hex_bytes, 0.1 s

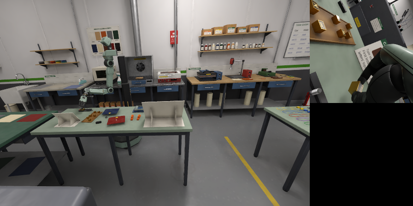R -1005 658 1561, -33 87 -36, 38 -22 -90, 7, tips 20 38 148, 21 75 150, 8 53 78, -14 50 70. Base. Camera 730, -2 38 93, 100 6 0

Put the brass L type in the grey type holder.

80D7587AA7DF7F98ECFFF800800800800800800800800800800800800800800800
